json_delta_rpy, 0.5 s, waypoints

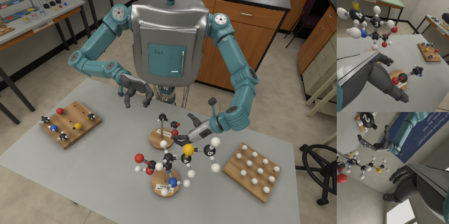R 558 -60 336, 99 12 4, -13 97 20, 43, tips 15 18 125, 23 75 126, 7 76 126. L 531 112 192, -62 -57 -54, -79 44 43, 96, tips 15 12 123, 24 -105 124, 7 -105 125. Base. Camera 951 66 779, -64 -3 -77, -10 99 5

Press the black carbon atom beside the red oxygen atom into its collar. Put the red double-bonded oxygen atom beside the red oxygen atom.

{"right": {"position": {"x": 8.9, "y": -105.5, "z": -41.9}, "rotation": {"roll": 11.0, "pitch": 12.5, "yaw": -22.3}, "thumb": {"thumb_x": 0.2, "thumb_y": 0.1, "thumb_z": 0.0}, "middle": {"middle_x": 0.0, "middle_y": -0.6, "middle_z": -0.1}}, "left": {"position": {"x": -14.2, "y": 11.9, "z": 24.5}, "rotation": {"roll": 1.6, "pitch": -28.0, "yaw": -15.5}, "thumb": {"thumb_x": 0.3, "thumb_y": 0.8, "thumb_z": -0.3}, "index": {"index_x": -0.1, "index_y": 0.0, "index_z": 0.1}, "middle": {"middle_x": -0.1, "middle_y": -0.2, "middle_z": 0.0}}, "base": {"forward": -0.1, "left": 0.1, "turn_left": 0.0}}
